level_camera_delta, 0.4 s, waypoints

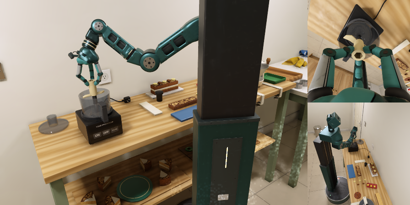R -303 355 1052, 0 100 -1, 79 1 61, 24, tips 0 -21 150, 17 10 150, -17 10 150. Base. Camera 619, -2 41 91, 100 5 0

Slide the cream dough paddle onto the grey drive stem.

R500540500500503501486t500525485i467482473m531485479 B500500500
